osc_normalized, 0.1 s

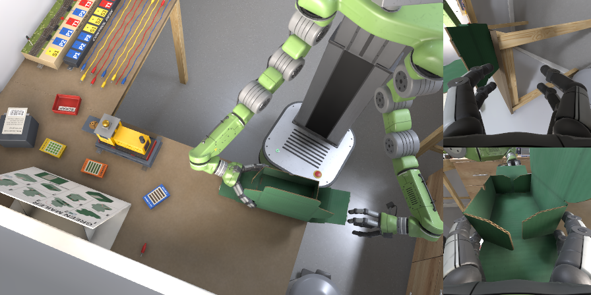R 568 -65 848, -20 94 -28, 98 21 0, 126, tips 18 -79 144, 18 81 143, -18 77 145, -18 -76 146. L 486 303 829, 34 -81 -48, 0 51 -86, 79, tips 18 47 147, 18 -48 147, -18 -47 146, -18 47 147. Base. Camera 1019 27 2281, -33 -19 -92, -55 84 2

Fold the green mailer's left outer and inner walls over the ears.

[0.000, 0.001, 0.004, 0.000, 0.000, 0.000, -1.00, 0.000, 0.000, 0.000, 0.000, 0.010, -0.004, 0.000, 0.009, -0.004, 0.000, -0.008, -0.004, 0.002, -0.068, 0.029, -0.010, 0.013, -0.016, -0.24, 0.000, 0.000, 0.000, 0.000, 0.000, 0.000, 0.000, 0.000, 0.000, 0.000, 0.000, 0.000, 0.000, 0.000, 0.000]
